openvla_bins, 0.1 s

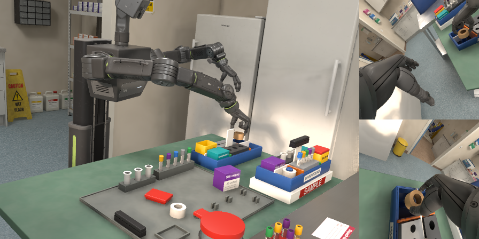R 260 59 1626, -9 96 26, 98 4 19, 25, tips 11 13 104, 12 63 105, 6 38 53, -8 36 47, -18 35 43. L 242 -157 1865, -9 96 26, -89 -20 41, 81, tips 13 10 103, 18 -89 104, 3 -90 105, -11 -90 102, -24 -88 86. Base. Camera 552, 9 -96 -27

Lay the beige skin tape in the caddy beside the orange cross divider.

128 134 129 128 128 128 32 128 128 128 128 128 128 128 128 128 128 128 128 128 128 128 128 128 128 128 128 128 255 128 128 128 128 128 128 128 128 128 128 128 128 128 128 128 128 128 128
